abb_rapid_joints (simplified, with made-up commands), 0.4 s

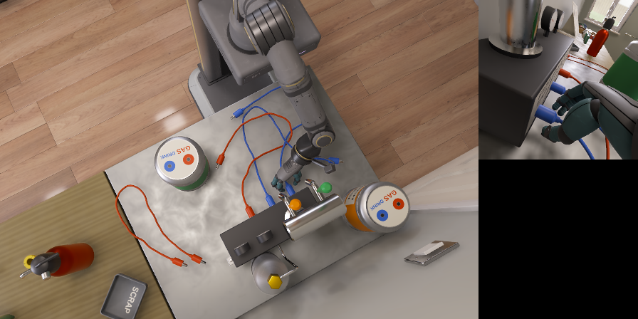R joints 24 38 27 109 95 -52 -15, 525 -117 64, 40 -2 -91, -9 -100 -1, 29, tips 13 18 104, 17 61 105, 3 60 105. Torso joints 548. Base. Camera 553 -296 1146, -15 8 -99, 46 89 0
MoveAbsJ [24.4,38.3,26.9,109.3,95.1,-52.2,-15.1], v10, fine, tool0;
g_MoveTo 29.2;
Set_thumb [12.7,18.4,104.4];
Set_index [17.5,60.6,105.3];
Set_middle [3.1,60.0,104.8];
Set_torso [547.9];
Set_base [0.0,0.0,0.0];

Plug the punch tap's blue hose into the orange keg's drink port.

MoveAbsJ [25.5,33.3,28.6,111.6,98.1,-52.5,-18.3], v50, fine, tool0;
g_MoveTo 31.0;
Set_thumb [12.7,17.4,104.5];
Set_index [17.4,61.4,105.4];
Set_middle [3.0,60.2,104.7];
Set_base [-0.1,-0.1,0.0];
